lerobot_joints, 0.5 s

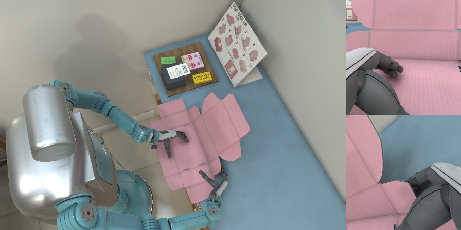R joints 35 16 -10 48 90 -60 12, 568 -155 46, -9 98 -19, 92 1 -40, 96, tips 15 -12 123, 21 106 124, 4 106 126. L joints 23 20 -59 104 -13 -61 107, 459 11 22, 28 -56 -78, -90 -43 -1, 96, tips 15 12 123, 21 -105 124, 4 -106 125. Torso joints 389. Base. Camera 329 -442 1354, 11 43 -90, 94 -33 -4
{"right_j1.pos": 35.0, "right_j2.pos": 16.3, "right_j3.pos": -9.7, "right_j4.pos": 47.8, "right_j5.pos": 89.7, "right_j6.pos": -60.3, "right_j7.pos": 12.0, "right_grip.pos": 100, "right_thumb_x.pos": 15.3, "right_thumb_y.pos": -12.1, "right_thumb_z.pos": 123.1, "right_index_x.pos": 21.0, "right_index_y.pos": 106.2, "right_index_z.pos": 124.0, "right_middle_x.pos": 4.2, "right_middle_y.pos": 106.0, "right_middle_z.pos": 125.6, "left_j1.pos": 23.4, "left_j2.pos": 20.3, "left_j3.pos": -58.7, "left_j4.pos": 103.8, "left_j5.pos": -13.0, "left_j6.pos": -61.2, "left_j7.pos": 107.0, "left_grip.pos": 100, "left_thumb_x.pos": 15.3, "left_thumb_y.pos": 11.9, "left_thumb_z.pos": 122.8, "left_index_x.pos": 21.0, "left_index_y.pos": -105.4, "left_index_z.pos": 124.0, "left_middle_x.pos": 3.8, "left_middle_y.pos": -106.0, "left_middle_z.pos": 124.9, "t1.pos": 389.4, "forward.pos": 0.0, "left.pos": 0.0, "turn_left.pos": 0.0}

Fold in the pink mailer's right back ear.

{"right_j1.pos": 35.6, "right_j2.pos": 17.3, "right_j3.pos": -9.2, "right_j4.pos": 46.1, "right_j5.pos": 90.1, "right_j6.pos": -61.7, "right_j7.pos": 11.2, "right_grip.pos": 100, "right_thumb_x.pos": 15.3, "right_thumb_y.pos": -11.4, "right_thumb_z.pos": 123.9, "right_index_x.pos": 21.0, "right_index_y.pos": 106.2, "right_index_z.pos": 124.0, "right_middle_x.pos": 3.8, "right_middle_y.pos": 105.7, "right_middle_z.pos": 125.5, "left_j1.pos": 23.7, "left_j2.pos": 20.3, "left_j3.pos": -58.6, "left_j4.pos": 101.9, "left_j5.pos": -9.2, "left_j6.pos": -60.6, "left_j7.pos": 106.6, "left_grip.pos": 100, "left_thumb_x.pos": 15.3, "left_thumb_y.pos": 11.1, "left_thumb_z.pos": 123.0, "left_index_x.pos": 20.9, "left_index_y.pos": -105.5, "left_index_z.pos": 124.0, "left_middle_x.pos": -3.3, "left_middle_y.pos": -100.3, "left_middle_z.pos": 127.0, "t1.pos": 388.9, "forward.pos": 0.0, "left.pos": -0.1, "turn_left.pos": 0.0}
